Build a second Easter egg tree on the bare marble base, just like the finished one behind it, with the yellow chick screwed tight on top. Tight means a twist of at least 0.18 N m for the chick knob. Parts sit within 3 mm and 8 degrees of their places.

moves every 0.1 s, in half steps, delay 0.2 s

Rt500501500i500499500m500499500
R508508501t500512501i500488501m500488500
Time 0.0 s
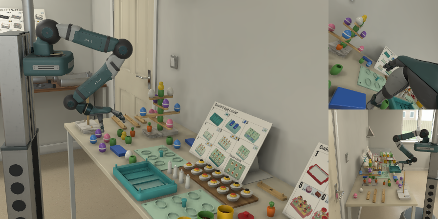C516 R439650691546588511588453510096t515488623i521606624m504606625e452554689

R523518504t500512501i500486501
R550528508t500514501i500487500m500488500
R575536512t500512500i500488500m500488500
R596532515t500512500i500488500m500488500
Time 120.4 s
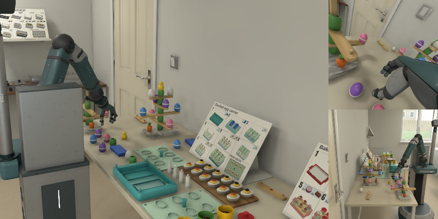C516 R423665748488598513564498577049t515514625i521579625m504579625e388548668

R509518452493496493500
R504510477495498497500
hold
hold
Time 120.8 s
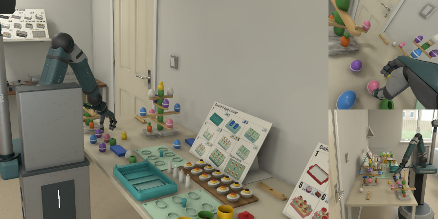C516 R425670735494600506560499580049t515514625i521579625m504579625e389546663

R502500500
hold
hold
R500516500
R498534502
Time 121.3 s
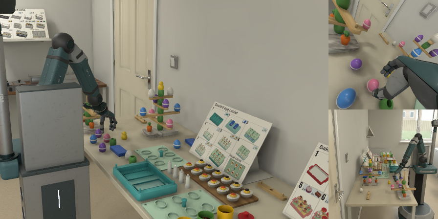C516 R426671734494600505560500580049t515514625i521579625m504579625e389546663

R498542502
R498542502t500505500i500495500m500495500
R498536500
R498528500500498500500t500506500i500495500m500495500
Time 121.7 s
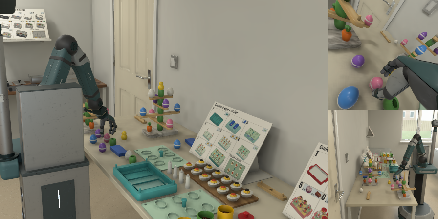C516 R426678735493600505560500580049t515515625i521579625m504579625e391549668

R498516500t500505500i500495500m500495500
Rt500505500i500495500m500495500
Rt500505500i500495500m500495500
Rt500502500i500499500m500499500
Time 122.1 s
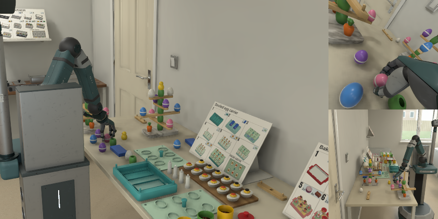C516 R425683735493600505560500580036t515521625i521572625m504572625e394552673

Rt500507498i500497499m500499499
Rt501512497i500494498m500497498
R500498500t501515496i500491498m500495498
R500482500t501513497
R496462501
